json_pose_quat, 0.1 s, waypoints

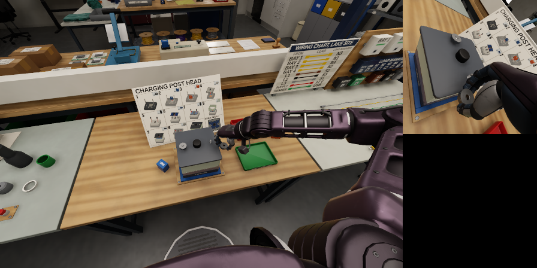R 422 -175 166, -1 0 -100, 77 64 -1, 24, tips 13 19 104, 20 55 105, 6 56 106, -8 34 48, -18 34 43. Base. Head -13 52. Camera 124 -20 648, 61 -13 -78, -22 -98 0
{"arm": {"position": [0.422, -0.175, 0.166], "rotation": [0.003, -0.427, -0.904, 0.003], "gripper": 0.024, "thumb": [0.013, 0.019, 0.104], "index": [0.020, 0.055, 0.105], "middle": [0.006, 0.056, 0.106], "ring": [-0.008, 0.034, 0.048], "little": [-0.018, 0.034, 0.043]}, "base": [0.000, 0.000, 0.000], "head": [-0.221, 0.899]}

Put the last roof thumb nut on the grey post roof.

{"arm": {"position": [0.453, -0.144, 0.177], "rotation": [-0.002, -0.427, -0.904, -0.003], "gripper": 0.009, "thumb": [0.013, 0.027, 0.102], "index": [0.020, 0.052, 0.104], "middle": [0.006, 0.050, 0.104], "ring": [-0.008, 0.035, 0.048], "little": [-0.017, 0.034, 0.043]}, "base": [0.000, 0.000, 0.001], "head": [-0.208, 0.903]}
